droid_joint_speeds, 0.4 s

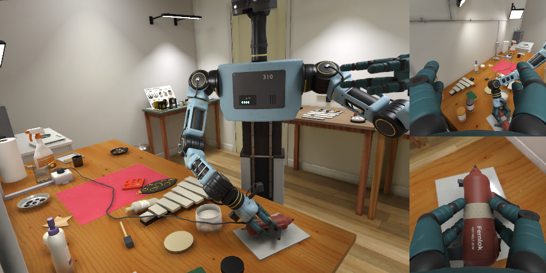R joints 25 9 -40 76 66 -84 7, 397 41 51, -30 62 -73, 90 44 0, 31, tips 18 -24 130, 19 23 130, -19 28 131, -19 -25 130. L joints 49 41 -5 80 -57 89 -143, 529 228 512, 13 -99 -7, -99 -12 -3, 112, tips 19 66 131, 19 -66 131, -19 -66 131, -19 66 131. Torso joints 786. Base. Camera 1103 72 568, -92 -28 -29, -27 96 -7

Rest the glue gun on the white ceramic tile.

[-0.02, -0.01, -0.01, -0.08, -0.01, 0.06, -0.08, 0.85, 0.000, 0.000, 0.000, 0.000, 0.000, 0.000, 0.000, 0.000, 0.000, 0.000, 0.000, 0.000, 0.00, 0.00, 0.00, 0.00, 0.00, 0.00, 0.00, 0.00, 0.000, 0.000, 0.000, 0.000, 0.000, 0.000, 0.000, 0.000, 0.000, 0.000, 0.000, 0.000, 0.000, 0.000, 0.000, 0.000]
